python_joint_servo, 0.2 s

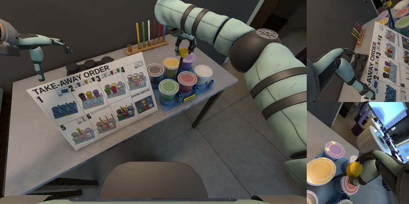R joints 95 23 -74 49 111 -138 168, 621 -137 233, 0 0 -100, 24 -97 0, 45, tips 10 10 104, 21 67 105, 6 68 106. L joints 63 102 -41 129 110 -74 59, 417 295 325, 0 -1 -100, -97 24 0, 81, tips 13 24 95, 18 -102 96, 3 -103 97. Torso joints 287. Base. Head 0 52. Camera 110 2 583, 55 0 -83, 0 -100 0
right.servo_j([1.649, 0.400, -1.291, 0.851, 1.941, -2.410, 2.926])
right.gripper.move(0.045)
right.move_thumb(0.010, 0.010, 0.104)
right.move_index(0.021, 0.067, 0.105)
right.move_middle(0.006, 0.068, 0.106)
left.servo_j([1.108, 1.782, -0.715, 2.253, 1.920, -1.287, 1.033])
left.gripper.move(0.081)
left.move_thumb(0.013, 0.024, 0.095)
left.move_index(0.018, -0.102, 0.096)
left.move_middle(0.003, -0.103, 0.097)
torso.move(0.287)
base.move(0.000, 0.000, 0.000)
head.move(0.000, 0.900)

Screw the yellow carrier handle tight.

right.servo_j([1.650, 0.400, -1.292, 0.850, 1.941, -2.410, 2.927])
right.gripper.move(0.056)
right.move_thumb(0.012, 0.005, 0.104)
right.move_index(0.020, 0.073, 0.105)
right.move_middle(0.006, 0.073, 0.106)
